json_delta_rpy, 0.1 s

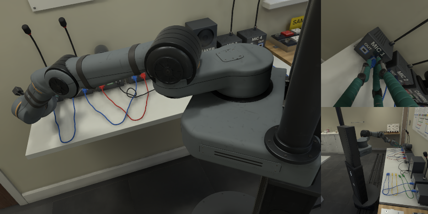R 825 -35 817, 56 -69 -45, 29 -34 89, 19. Base. Camera 0 520 1389, 38 -68 -63, -91 -40 -11

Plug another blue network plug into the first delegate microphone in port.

{"arm": {"rotation": {"roll": -0.1, "pitch": -0.1, "yaw": 0.3}, "grip": 0.23}, "base": {"forward": -0.1, "left": 0.0, "turn_left": 0.0}}
